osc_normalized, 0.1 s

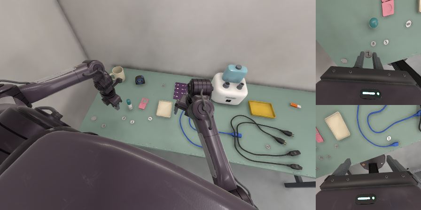R 441 44 235, 0 0 -100, 0 -100 0, 110. L 371 445 130, 0 0 -100, -16 -99 0, 25. Base. Camera 115 36 800, 48 25 -84, 46 -89 0

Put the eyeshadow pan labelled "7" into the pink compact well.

[0.000, 0.000, 0.000, 0.000, 0.000, 0.000, -1.00, 0.124, -0.079, 0.004, -0.001, 0.002, -0.069, 0.61, 0.000, 0.000, 0.000]
